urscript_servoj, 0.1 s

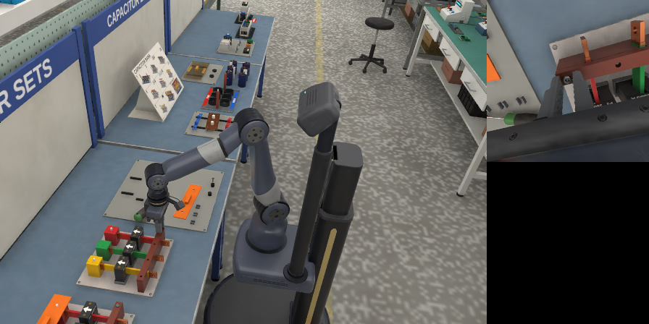R joints -24 22 90 0 68 -156, 433 163 885, -1 -1 -100, 0 100 -1, 17. Torso joints 361. Base. Camera 87 1188 1945, 6 -81 -58, -99 -13 8
servoj([-0.4138, 0.3885, 1.5740, -0.0074, 1.1920, -2.7247])
rq_move(217)
set_torso([0.361])
set_base([0.000, 0.000, 0.0000])

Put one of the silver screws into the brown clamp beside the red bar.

servoj([-0.4124, 0.3943, 1.5778, -0.0072, 1.1825, -2.7259])
